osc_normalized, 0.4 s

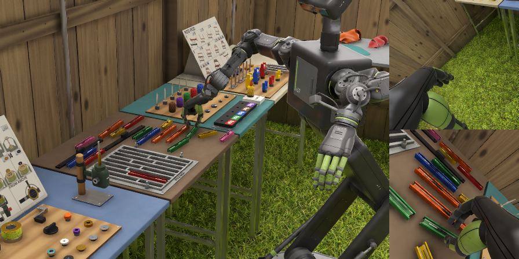R 387 -405 847, 1 0 -100, 83 -56 0, 20, tips 15 29 124, 24 64 126, 6 64 125, -10 40 66, -22 39 60. L 289 528 1058, 1 0 -100, -76 -65 0, 96, tips 15 12 123, 21 -106 124, 4 -106 125, -13 -107 122, -28 -104 102. Base. Camera 1011 1728 1753, -26 -88 -39, -96 28 1

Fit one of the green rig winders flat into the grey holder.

[0.008, 0.003, -0.008, 0.000, 0.000, -0.007, 0.59, 0.000, 0.000, 0.000, 0.000, 0.000, 0.000, 0.000, 0.000, 0.000, 0.000, 0.000, 0.000, 0.000, 0.000, 0.000, 0.000, 0.000, 0.000, 0.000, 0.000, 0.000, -1.00, 0.000, 0.000, 0.000, 0.000, 0.000, 0.000, 0.000, 0.000, 0.000, 0.000, 0.000, 0.000, 0.000, 0.000, 0.000, 0.000, 0.000, 0.000]
